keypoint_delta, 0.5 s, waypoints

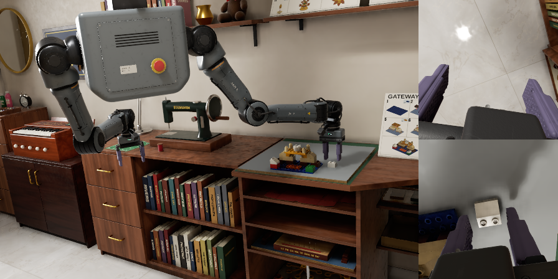R 476 553 1679, 0 100 0, 83 0 -56, 44. L -408 528 1809, 0 100 0, 93 0 36, 94. Base. Camera 1367, -2 25 97, 100 9 0

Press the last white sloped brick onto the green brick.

R500523500534499478467499522 L500501500 B500500500
